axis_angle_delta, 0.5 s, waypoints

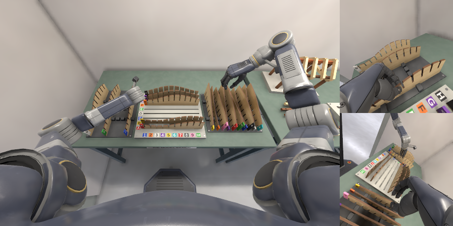R 544 -311 236, 0 0 -100, 0 100 0, 16, tips 15 32 124, 24 62 125, 6 63 125, -9 40 66, -22 39 59. L 548 262 81, 35 -3 -93, -9 -100 0, 1, tips 15 -38 124, 21 -54 125, 4 -54 125, -13 -52 122, -27 -51 110. Base. Head 0 57. Camera 104 0 663, 54 0 -84, 0 -100 0

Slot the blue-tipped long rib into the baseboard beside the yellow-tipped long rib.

right position: 0.0 0.0 0.0; gripper: 1.6; thumb: 0.0 -0.1 0.0; index: 0.0 -0.1 -0.1; middle: 0.0 0.0 0.0; ring: 0.0 0.0 0.1; little: 0.1 0.0 0.1
left position: -0.1 -0.1 5.0; rotation: -0.14 0.57 0.81 0.7; gripper: 0.0; thumb: 0.2 -2.0 -0.8; index: -0.1 1.0 -0.4; middle: 0.0 0.3 -0.2; ring: 0.1 0.5 -0.2; little: 0.0 0.0 0.0
base: 0.0 0.0 0.0
